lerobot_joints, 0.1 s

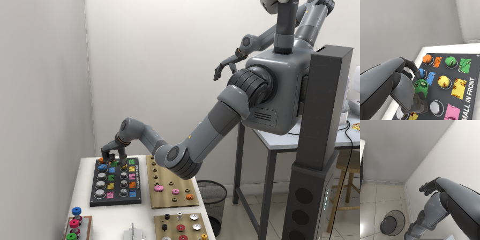R joints 18 140 -52 123 -34 14 156, 444 -413 306, 0 0 -100, 100 0 0, 96, tips 17 -13 122, 29 106 123, 6 107 125, -18 107 121. L joints 21 38 -37 92 16 -59 48, 623 231 61, 0 0 -100, -100 -7 0, 18, tips 16 -23 108, 26 -69 109, 6 -44 69, -13 -41 61. Torso joints 689. Base. Camera -336 1243 818, 50 -78 -37, -84 -54 2
{"right_j1.pos": 18.5, "right_j2.pos": 139.8, "right_j3.pos": -52.1, "right_j4.pos": 122.5, "right_j5.pos": -33.6, "right_j6.pos": 14.0, "right_j7.pos": 155.5, "right_grip.pos": 100, "right_thumb_x.pos": 16.8, "right_thumb_y.pos": -12.7, "right_thumb_z.pos": 121.9, "right_index_x.pos": 29.1, "right_index_y.pos": 106.0, "right_index_z.pos": 123.5, "right_middle_x.pos": 5.6, "right_middle_y.pos": 107.0, "right_middle_z.pos": 124.6, "right_ring_x.pos": -18.0, "right_ring_y.pos": 106.8, "right_ring_z.pos": 121.1, "left_j1.pos": 20.9, "left_j2.pos": 38.0, "left_j3.pos": -37.4, "left_j4.pos": 91.8, "left_j5.pos": 16.0, "left_j6.pos": -59.2, "left_j7.pos": 48.5, "left_grip.pos": 18, "left_thumb_x.pos": 16.1, "left_thumb_y.pos": -22.5, "left_thumb_z.pos": 107.9, "left_index_x.pos": 26.0, "left_index_y.pos": -69.3, "left_index_z.pos": 109.1, "left_middle_x.pos": 5.6, "left_middle_y.pos": -43.9, "left_middle_z.pos": 68.5, "left_ring_x.pos": -13.3, "left_ring_y.pos": -41.1, "left_ring_z.pos": 61.0, "t1.pos": 689.0, "forward.pos": 0.0, "left.pos": 0.0, "turn_left.pos": 0.0}

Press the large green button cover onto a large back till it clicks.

{"right_j1.pos": 18.5, "right_j2.pos": 139.8, "right_j3.pos": -52.2, "right_j4.pos": 122.5, "right_j5.pos": -33.6, "right_j6.pos": 14.0, "right_j7.pos": 155.5, "right_grip.pos": 100, "right_thumb_x.pos": 16.8, "right_thumb_y.pos": -12.7, "right_thumb_z.pos": 121.9, "right_index_x.pos": 29.1, "right_index_y.pos": 105.9, "right_index_z.pos": 123.5, "right_middle_x.pos": 5.6, "right_middle_y.pos": 107.0, "right_middle_z.pos": 124.6, "right_ring_x.pos": -18.0, "right_ring_y.pos": 106.8, "right_ring_z.pos": 121.1, "left_j1.pos": 22.5, "left_j2.pos": 40.0, "left_j3.pos": -36.1, "left_j4.pos": 87.0, "left_j5.pos": 20.4, "left_j6.pos": -55.2, "left_j7.pos": 44.6, "left_grip.pos": 3, "left_thumb_x.pos": 19.1, "left_thumb_y.pos": -36.5, "left_thumb_z.pos": 102.9, "left_index_x.pos": 25.0, "left_index_y.pos": -55.3, "left_index_z.pos": 103.2, "left_middle_x.pos": 5.6, "left_middle_y.pos": -43.9, "left_middle_z.pos": 68.6, "left_ring_x.pos": -13.3, "left_ring_y.pos": -41.2, "left_ring_z.pos": 60.6, "t1.pos": 688.9, "forward.pos": 0.1, "left.pos": 0.0, "turn_left.pos": 0.0}
